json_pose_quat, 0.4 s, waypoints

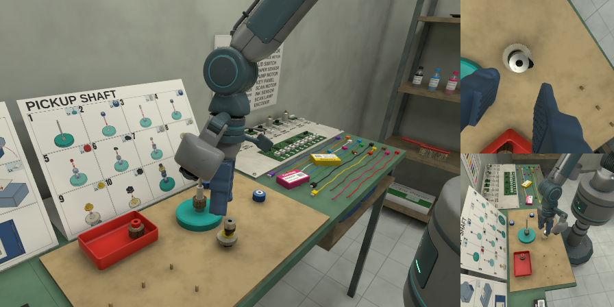R 528 207 915, -4 14 -99, -34 93 14, 39. Base. Camera 283 630 1248, 43 -80 -41, -87 -50 6
{"arm": {"position": [0.528, 0.207, 0.915], "rotation": [0.006, 0.171, -0.983, -0.072], "gripper": 0.039}, "base": [0.000, 0.000, 0.000]}

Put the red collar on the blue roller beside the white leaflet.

{"arm": {"position": [0.620, 0.244, 0.909], "rotation": [0.032, 0.478, -0.875, -0.064], "gripper": 0.032}}
